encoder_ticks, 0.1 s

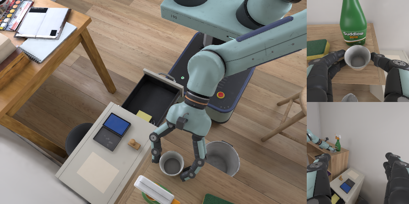R joints 30 -7 -4 133 76 69 -78, 544 -319 616, 86 51 -7, 51 -85 13, 152, tips 0 -92 177, 15 90 178, -15 90 178. L joints 22 45 48 100 82 -58 12, 809 177 417, 79 6 -62, 8 -100 0, 67, tips 0 45 176, 15 -44 178, -15 -44 178. Torso joints 387. Camera 917 263 1060, -34 -32 -89, -53 84 -10
2389,1964,2003,3561,2907,2834,1166,152,0,-92,177,15,90,178,-15,90,178,2299,2557,2590,3187,2976,1393,2188,67,0,45,176,15,-44,178,-15,-44,178,387

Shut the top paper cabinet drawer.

2389,1963,2003,3562,2907,2834,1166,152,0,-92,177,15,90,178,-15,90,178,2301,2547,2592,3198,2980,1392,2192,72,0,49,176,15,-48,178,-15,-48,178,387
